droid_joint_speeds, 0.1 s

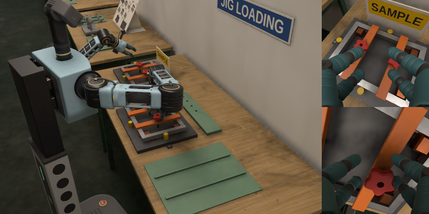R joints 89 50 -98 120 -96 83 -30, 403 -156 83, 1 0 -100, 18 -98 0, 40, tips 19 -27 131, 19 29 131, -19 32 131, -19 -30 131. L joints 20 42 -6 124 -154 88 -57, 556 330 206, 75 13 -65, 17 -99 0, 31, tips 19 24 131, 19 -24 131, -19 -24 131, -19 27 131. Torso joints 723. Base. Camera -355 -1258 966, 48 69 -54, 80 -59 -4

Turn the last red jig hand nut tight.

[-0.02, 0.43, -0.02, 0.52, -0.09, 0.03, 0.10, 0.64, 0.000, 0.000, 0.000, 0.000, 0.000, 0.000, 0.000, 0.000, 0.000, 0.000, 0.000, 0.000, 0.00, 0.00, 0.00, -0.01, 0.00, -0.01, 0.00, 0.72, 0.000, 0.000, 0.000, 0.000, 0.000, 0.000, 0.000, 0.000, 0.000, 0.000, 0.000, 0.000, 0.000, 0.000, 0.000, 0.00]
